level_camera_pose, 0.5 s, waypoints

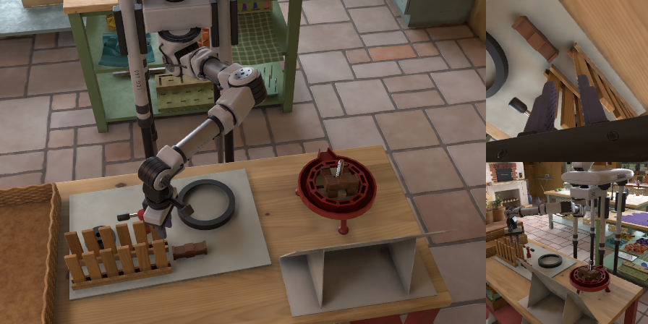R -203 1244 883, 1 100 -1, -30 0 -95, 26. Base. Camera 1439, 0 74 67, 100 0 0
R449811471501600499470500405026 B500500500

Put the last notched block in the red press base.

R457811477500600499421499439085
